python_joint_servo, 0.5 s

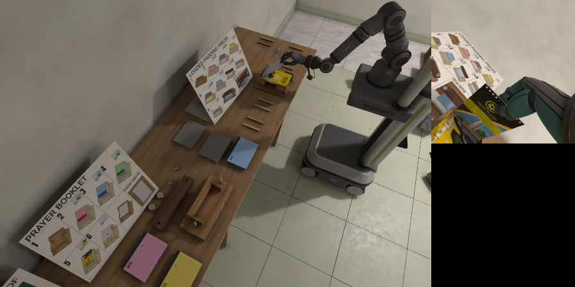R joints -34 27 2 119 -140 59 156, 557 220 161, 76 -1 -66, 65 5 75, 0, tips 13 34 104, 18 44 105, 3 44 105. Torso joints 504. Base. Camera 356 1411 1097, 25 -51 -82, -90 -44 0
arm.servo_j([-0.589, 0.467, 0.027, 2.078, -2.437, 1.025, 2.717])
arm.gripper.move(0.000)
arm.move_thumb(0.013, 0.034, 0.104)
arm.move_index(0.018, 0.044, 0.105)
arm.move_middle(0.003, 0.044, 0.105)
torso.move(0.504)
base.move(0.000, 0.000, 0.000)

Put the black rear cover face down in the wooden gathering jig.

arm.servo_j([-0.590, 0.477, 0.028, 2.074, -2.437, 1.031, 2.720])
arm.move_thumb(0.013, 0.042, 0.101)
arm.move_index(0.017, 0.037, 0.103)
arm.move_middle(0.004, 0.040, 0.103)
